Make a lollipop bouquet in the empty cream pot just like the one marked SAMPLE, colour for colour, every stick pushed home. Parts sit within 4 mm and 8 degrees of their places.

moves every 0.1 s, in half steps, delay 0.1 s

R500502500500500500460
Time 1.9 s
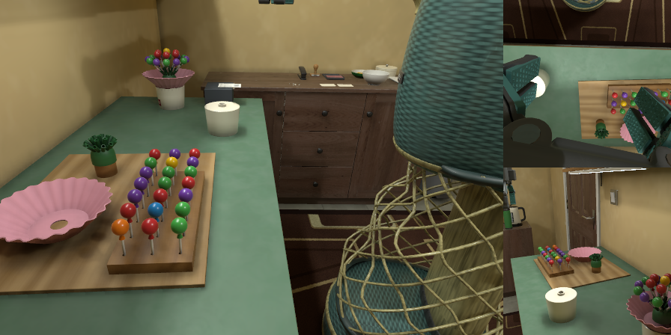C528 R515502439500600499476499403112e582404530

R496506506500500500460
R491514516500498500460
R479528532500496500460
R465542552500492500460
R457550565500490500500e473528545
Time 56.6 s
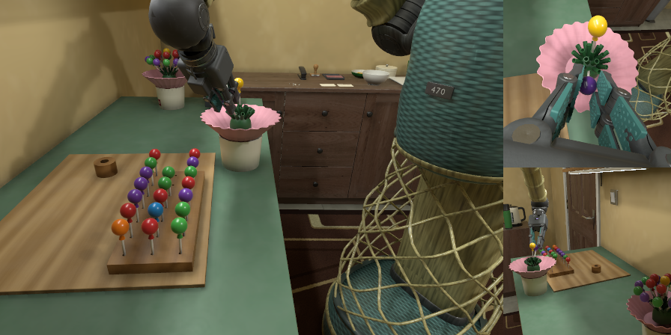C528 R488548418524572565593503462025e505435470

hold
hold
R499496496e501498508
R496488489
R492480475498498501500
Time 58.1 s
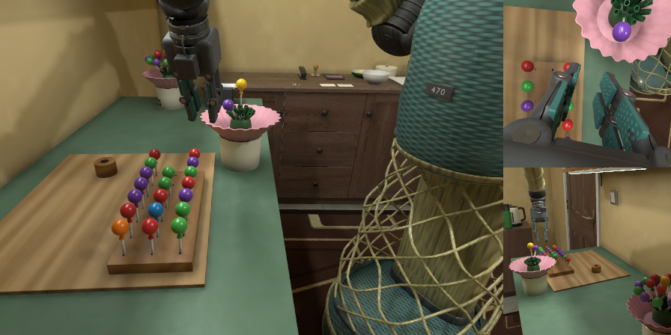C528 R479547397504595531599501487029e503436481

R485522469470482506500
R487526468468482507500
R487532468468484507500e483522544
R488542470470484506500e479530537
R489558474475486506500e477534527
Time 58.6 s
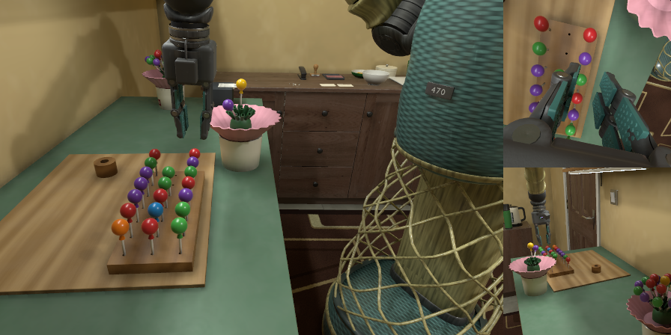C528 R475554389495600505600505502029e498442489

R491560480480490505500
R499550490488494502500
R501532497
hold
hold
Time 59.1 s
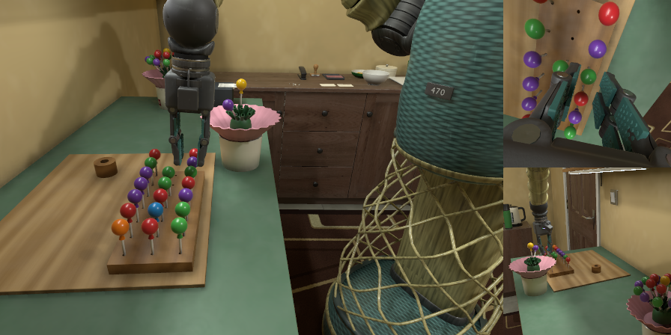C528 R474565386493600495600507506029e494447490

R500502500
hold
R500506500
R500514500
R500522500
R501526502
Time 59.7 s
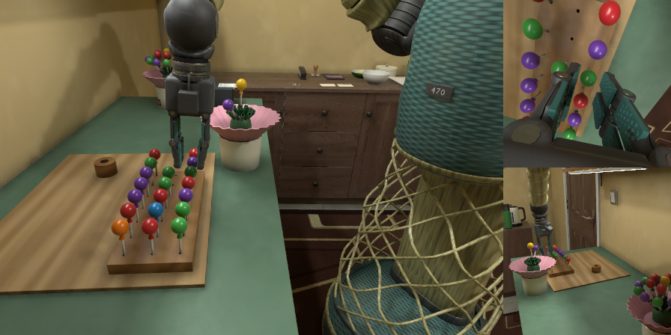C528 R473567386493600495600507506029e494448489

R501526502
R502522499
R502516499
hold
hold
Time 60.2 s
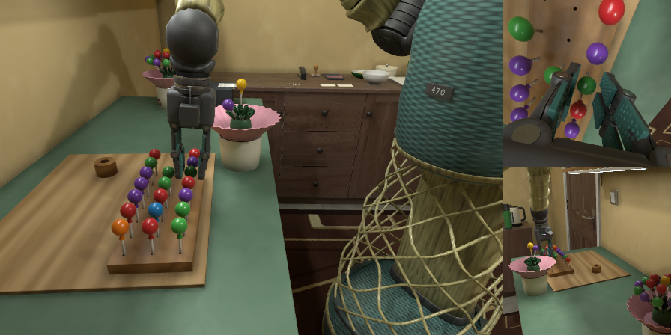C528 R474572386493600495600507506029e493450488

R500502500500500500483
hold
hold
hold
R500500500
R502488499e502494512
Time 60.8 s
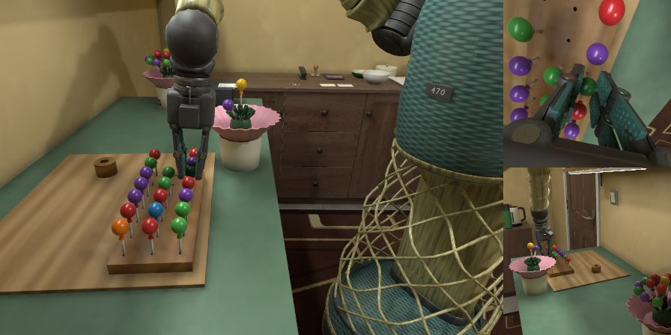C528 R473572386493600495600507506019e493450488

R503472501e506488517
R503450503503500501500e515474520
R506430506504500501500e522466522
R517416513513500500500e534450512
R530412521523498500500e541442497
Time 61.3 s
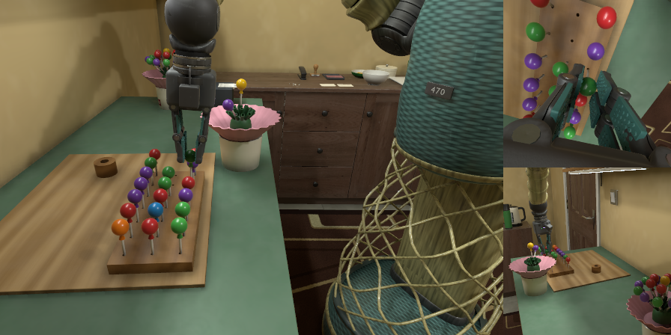C528 R474559388493600497599508506019e497443492

R538424525532498502500e543442477
R541444528537498502500
R542462530539498502500
R543472532539498502500
R544480531539498502500e534466444
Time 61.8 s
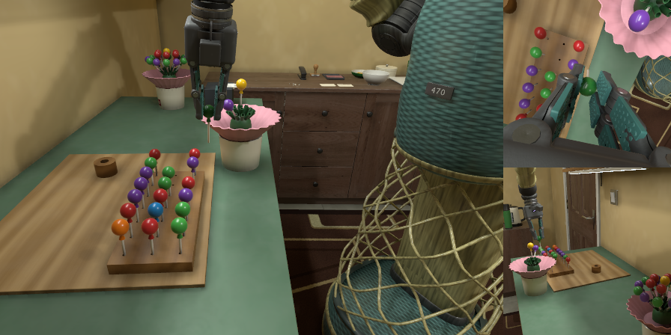C528 R485542396490596526599507511019e508429483

R544486529539498502500e531472443
R543490528539498502500e532476438
R542494530539498502500e532480438
R539502535537498502500e527486444
R535512541533498504500e520490453
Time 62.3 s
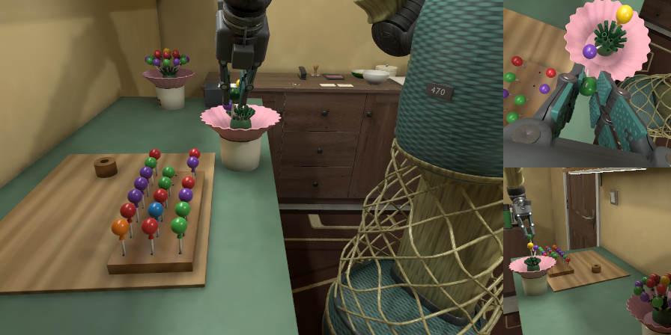C528 R496538404488581557599504515019e515424468

R521520537522498501500e510498473
R505524528510500499500e500502494
R499518517e497502503
Re499498504
hold
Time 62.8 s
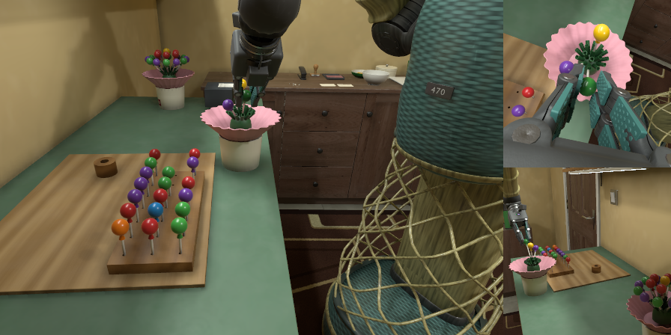C528 R500542412487573567599502516019e516425464

hold
hold
R501504504
R503504508
R503506508
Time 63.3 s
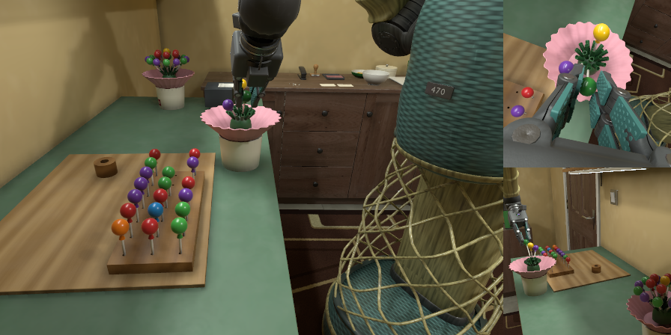C528 R500543412487573567599503516019e516424465

R502506506
R501508504
R501510504
R499510504
R498510507
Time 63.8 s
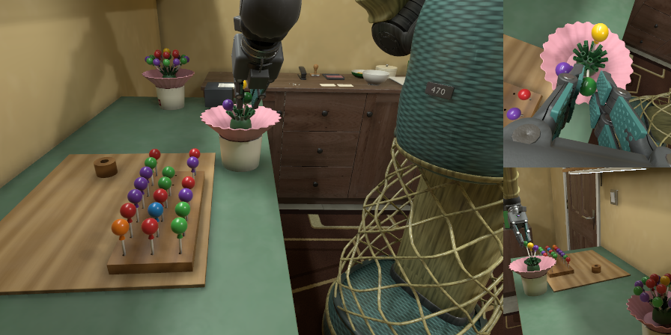C528 R500544414487573567599503516019e515425465

R498510507
R500510506
R500510506
R501510508
R499508509
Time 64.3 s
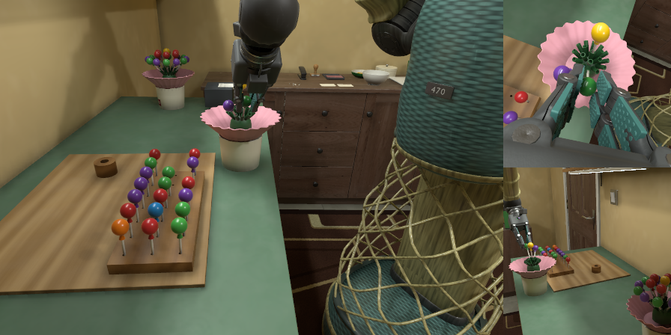C528 R500547416487573567599503516019e514426465

R498508507
R499508504
R499508504e499500509
R499506504e499500509
R501506504e500498506
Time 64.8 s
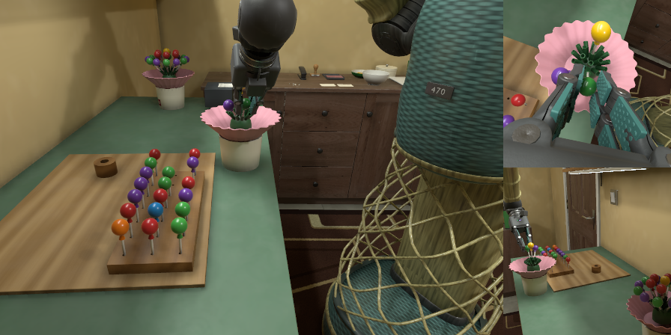C528 R499548417487573567599503516019e513426466

R500502500e505494502
Re505494502
hold
hold
hold
